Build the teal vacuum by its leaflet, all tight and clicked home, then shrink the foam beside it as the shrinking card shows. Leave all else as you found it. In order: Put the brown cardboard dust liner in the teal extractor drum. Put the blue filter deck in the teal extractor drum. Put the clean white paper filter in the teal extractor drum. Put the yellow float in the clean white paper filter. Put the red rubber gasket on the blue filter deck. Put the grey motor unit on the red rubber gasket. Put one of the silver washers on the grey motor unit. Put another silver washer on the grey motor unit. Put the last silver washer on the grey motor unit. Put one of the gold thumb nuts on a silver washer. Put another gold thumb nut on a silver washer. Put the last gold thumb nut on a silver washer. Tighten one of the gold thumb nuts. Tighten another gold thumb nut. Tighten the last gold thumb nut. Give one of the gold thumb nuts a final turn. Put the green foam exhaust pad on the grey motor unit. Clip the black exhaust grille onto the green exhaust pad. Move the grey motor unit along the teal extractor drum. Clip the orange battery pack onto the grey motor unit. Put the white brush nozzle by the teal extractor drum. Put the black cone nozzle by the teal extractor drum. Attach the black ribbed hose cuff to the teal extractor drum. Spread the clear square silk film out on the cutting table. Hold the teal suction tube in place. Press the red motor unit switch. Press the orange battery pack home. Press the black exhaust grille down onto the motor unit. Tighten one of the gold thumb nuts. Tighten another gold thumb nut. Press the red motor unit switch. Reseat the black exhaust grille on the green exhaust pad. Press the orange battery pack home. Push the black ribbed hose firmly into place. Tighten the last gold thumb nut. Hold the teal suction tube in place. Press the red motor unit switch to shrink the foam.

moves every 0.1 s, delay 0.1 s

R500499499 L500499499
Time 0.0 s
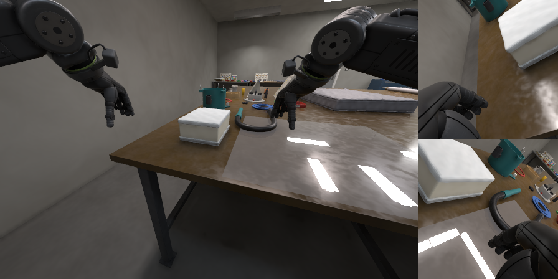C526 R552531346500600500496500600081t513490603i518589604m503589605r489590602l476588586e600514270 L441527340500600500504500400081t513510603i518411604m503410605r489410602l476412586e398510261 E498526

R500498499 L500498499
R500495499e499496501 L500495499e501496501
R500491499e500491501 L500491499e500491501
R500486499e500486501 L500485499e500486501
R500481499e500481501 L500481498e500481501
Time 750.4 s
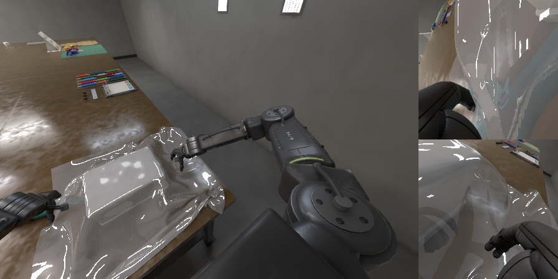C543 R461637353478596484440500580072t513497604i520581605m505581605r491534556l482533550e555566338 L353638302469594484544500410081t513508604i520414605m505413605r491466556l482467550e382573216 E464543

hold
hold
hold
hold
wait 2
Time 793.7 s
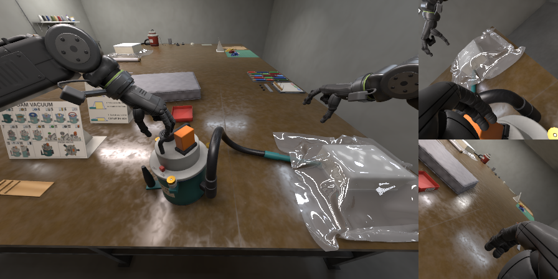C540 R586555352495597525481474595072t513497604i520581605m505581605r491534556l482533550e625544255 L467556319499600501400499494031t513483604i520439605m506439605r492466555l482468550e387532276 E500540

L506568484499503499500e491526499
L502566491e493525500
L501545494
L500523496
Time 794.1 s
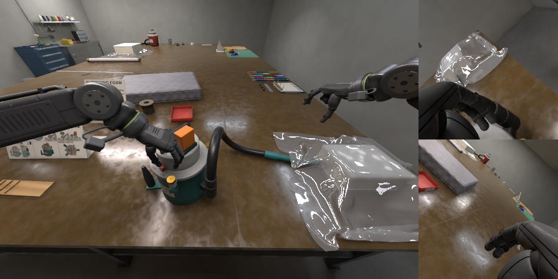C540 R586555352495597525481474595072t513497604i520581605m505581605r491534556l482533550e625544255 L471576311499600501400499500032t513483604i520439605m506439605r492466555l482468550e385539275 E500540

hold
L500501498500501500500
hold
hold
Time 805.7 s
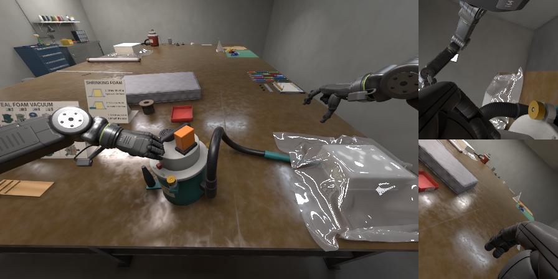C540 R586555352495597525481474595072t513497604i520581605m505581605r491534556l482533550e625544255 L463576319546582535414529543000t518463567i514460605m505463562r491466555l482467550e375549261 E500540

hold
L500487504494488501500
L501475511488476503500
L501469517484468504500
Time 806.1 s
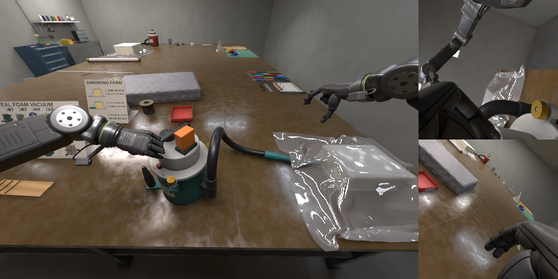C540 R586555352495597525481474595072t513497604i520581605m505581605r491534556l482533550e625544255 L463573321540585535410530531000t518463567i514460605m505463562r491466555l482467550e375547261 E500540

L502471520483465504500
L502477523483464504500e509472509
L501483525483464504500
L500489528483464504500
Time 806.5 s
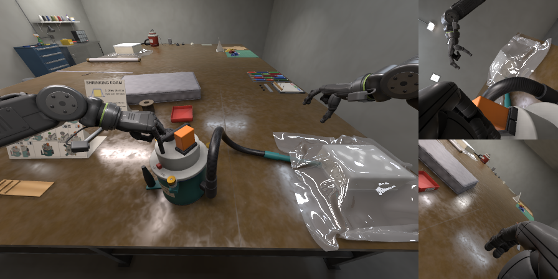C540 R586555352495597526481474595072t513497604i520581605m505581605r491534556l482533550e625544255 L463565327524592530404528491000t518463567i514459605m505463562r491466555l482467550e377541263 E500540

L500493531483464504500
L500495531483464505500
L500495530483464505500e528463521
L500495530483463505500
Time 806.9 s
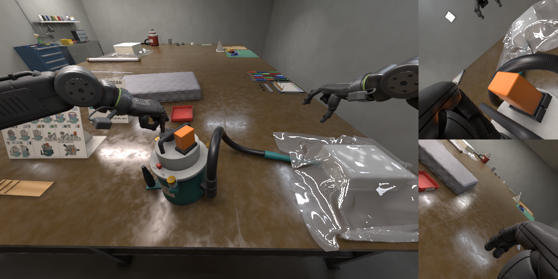C540 R586555352495597525481474595072t513497604i520581605m505581605r491534556l482533550e625544255 L463563338507599514419514443000t518463567i514460605m505463562r491466555l482467550e385527270 E500540

L500495529484465505500
L500496520489475504500
L499498511
hold
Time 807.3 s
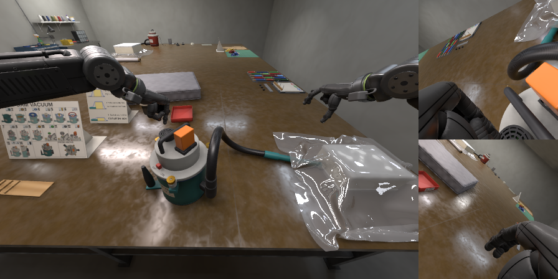C540 R586555351495597526481474595072t513497604i520581605m505581605r491534556l482533550e624544255 L463562346501600501440501420000t518463567i514460605m505463562r491466555l482467550e393520275 E500540

L498500499
hold
hold
hold
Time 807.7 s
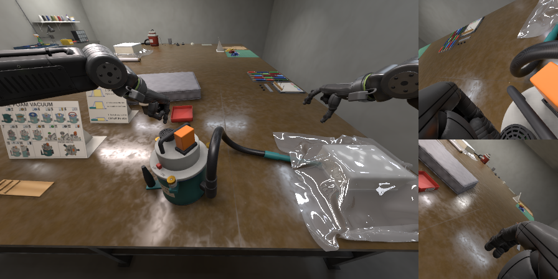C540 R586555351495597526481474595072t513497604i520581605m505581605r491534556l482533550e625544255 L463562346500600500441500419000t518463567i514460605m505463562r491466555l482467550e394519276 E500540

hold
hold
L499500499
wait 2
Lt500500502i500498501
Lt499502515i499485503m500499509
Lt497516532i501470503m499489528
Lt496536534i502463501m499465540
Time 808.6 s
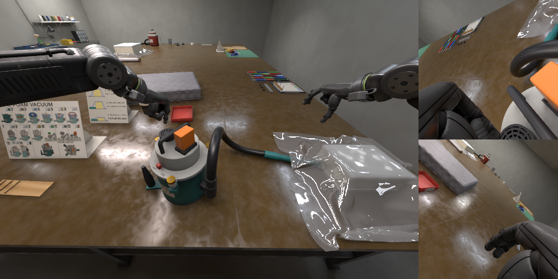C540 R586555351495597525481474595072t513497604i520581605m505581605r491534556l482533550e625544255 L463562346500600500441500419000t517463571i514456606m505464564r491466555l482467550e394519276 E500540

Lt496544521i504469498m500454533
Li505478496m501458515
Lm501476502l501500500
Lt500507499
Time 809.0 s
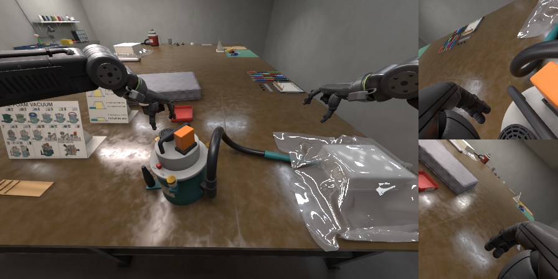C540 R586555351495597525481474595072t513497604i520581605m505581605r491534556l482533550e625544255 L463562346500600500441500419072t513504605i517417606m504421606r491466555l482467550e394519276 E500540

hold
hold
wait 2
L500501499t500498501i500501500
L500508499t500494501i500505501m500505500
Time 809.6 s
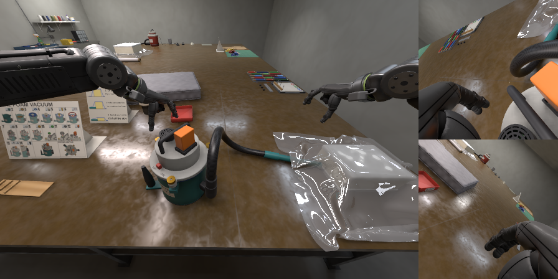C540 R586555351495597525481474595072t513497604i520581605m505581605r491534556l482533550e625544255 L463562346500600500441500419081t513510603i519412605m505411605r491466555l482467550e394519276 E500540

L500517499
L500522499m500505500
L500523499t500496501i501497499m500501500
L500520499t500484503i500503500m500507500r500500498l500500498e501503504
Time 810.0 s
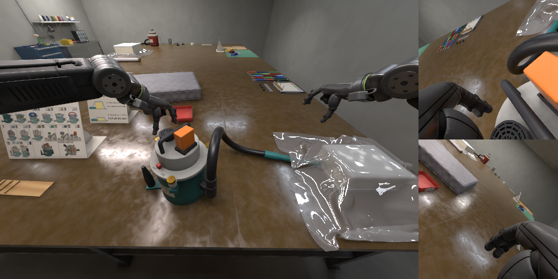C540 R586555351495597525481474595072t513497604i520581605m505581605r491534556l482533550e625544255 L463567346500600500441500419074t513505604i519420607m505416605r491466555l482467550e394520277 E500540

L500516498t499500500i501497498m501501500r500500501l500499500
L500513498t500493501i500499500m500507500r500500499l500500499
L500511498t500509498i501491498m500497500r500500501l500500501
Lt500502499i500494498m500499500
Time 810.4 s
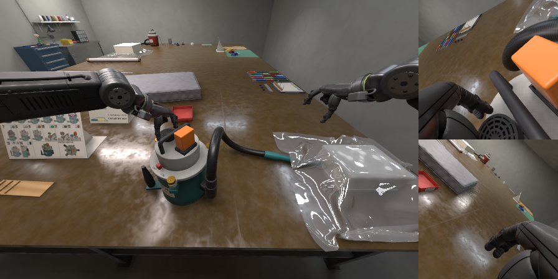C540 R586555351495597525481474595072t513497604i520581605m505581605r491534556l482533550e625544255 L463573346500600500441500419064t513498606i520422607m505421605r492466555l482467549e393522277 E500540

L499503499499500500500t500506498m500496500
Li500500499
hold
hold
